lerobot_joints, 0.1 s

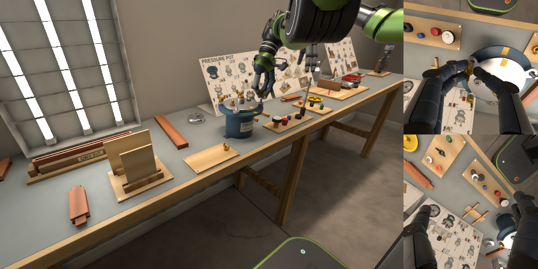R joints 11 -6 114 -20 -72 -149, 462 -335 242, 0 0 -100, -74 67 0, 126, tips 0 -80 142, 12 79 144, -12 79 144. L joints -43 18 74 -27 -114 -50, 452 -65 176, 4 -9 -99, -5 99 -10, 7, tips 0 12 145, 12 -12 146, -12 -12 146. Torso joints 835. Base. Camera -44 535 428, 73 -46 -50, -55 -83 -4
{"right_j1.pos": 11.5, "right_j2.pos": -6.3, "right_j3.pos": 113.7, "right_j4.pos": -20.0, "right_j5.pos": -72.4, "right_j6.pos": -149.5, "right_grip.pos": 100, "right_thumb_x.pos": 0.0, "right_thumb_y.pos": -79.7, "right_thumb_z.pos": 142.4, "right_index_x.pos": 11.5, "right_index_y.pos": 79.1, "right_index_z.pos": 143.6, "right_middle_x.pos": -11.5, "right_middle_y.pos": 79.4, "right_middle_z.pos": 143.8, "left_j1.pos": -42.5, "left_j2.pos": 17.9, "left_j3.pos": 74.1, "left_j4.pos": -27.2, "left_j5.pos": -114.3, "left_j6.pos": -49.9, "left_grip.pos": 6, "left_thumb_x.pos": 0.0, "left_thumb_y.pos": 12.2, "left_thumb_z.pos": 144.5, "left_index_x.pos": 11.5, "left_index_y.pos": -11.9, "left_index_z.pos": 146.0, "left_middle_x.pos": -11.5, "left_middle_y.pos": -12.1, "left_middle_z.pos": 146.2, "t1.pos": 835.0, "forward.pos": 0.0, "left.pos": 0.0, "turn_left.pos": 0.0}

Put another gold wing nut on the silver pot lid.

{"right_j1.pos": 11.5, "right_j2.pos": -6.3, "right_j3.pos": 113.6, "right_j4.pos": -20.0, "right_j5.pos": -72.4, "right_j6.pos": -149.4, "right_grip.pos": 100, "right_thumb_x.pos": 0.0, "right_thumb_y.pos": -80.2, "right_thumb_z.pos": 142.4, "right_index_x.pos": 11.5, "right_index_y.pos": 79.0, "right_index_z.pos": 143.7, "right_middle_x.pos": -11.5, "right_middle_y.pos": 79.4, "right_middle_z.pos": 143.9, "left_j1.pos": -42.4, "left_j2.pos": 17.9, "left_j3.pos": 73.8, "left_j4.pos": -27.0, "left_j5.pos": -114.3, "left_j6.pos": -49.4, "left_grip.pos": 0, "left_thumb_x.pos": 0.0, "left_thumb_y.pos": 2.1, "left_thumb_z.pos": 140.1, "left_index_x.pos": 11.5, "left_index_y.pos": -3.2, "left_index_z.pos": 142.4, "left_middle_x.pos": -11.5, "left_middle_y.pos": -3.3, "left_middle_z.pos": 142.5, "t1.pos": 835.0, "forward.pos": 0.0, "left.pos": -0.2, "turn_left.pos": 0.0}
